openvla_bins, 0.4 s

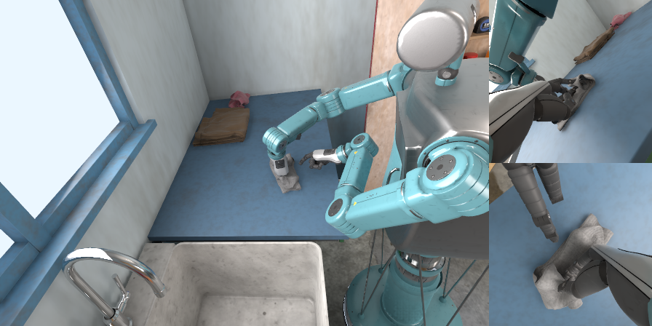R 150 3 1186, 6 -9 99, 16 98 8, 4, tips 17 32 126, 21 51 126, 8 51 124. L 273 32 1107, -15 69 71, 91 37 -17, 0, tips 33 -78 95, 29 -110 121, 5 -40 64. Base. Camera 1634, -17 -78 -61

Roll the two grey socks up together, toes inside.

128 124 136 133 128 127 0 128 128 128 128 128 128 128 128 128 128 128 128 128 128 128 0 128 128 128 128 128 128 128 128 128 128 128 128
